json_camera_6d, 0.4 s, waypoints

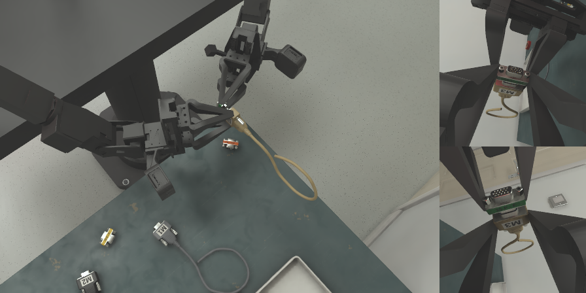R 11 -42 628, 99 -15 6, 0 -37 -93, 33. L 8 -73 640, -30 88 -38, -5 38 92, 30. Camera 1501, 4 -39 -92
{"right": {"position": [0.011, -0.042, 0.628], "rotation": [-0.160, -0.916, 0.369, 0.000, -0.374, -0.928], "gripper": 0.033}, "left": {"position": [0.008, -0.073, 0.640], "rotation": [-0.954, -0.293, 0.065, -0.054, 0.381, 0.923], "gripper": 0.030}}

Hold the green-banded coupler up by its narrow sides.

{"right": {"position": [0.007, -0.043, 0.631], "rotation": [-0.154, -0.919, 0.362, 0.020, -0.369, -0.929], "gripper": 0.029}, "left": {"position": [0.005, -0.072, 0.642], "rotation": [-0.954, -0.294, 0.062, -0.054, 0.370, 0.928], "gripper": 0.026}}
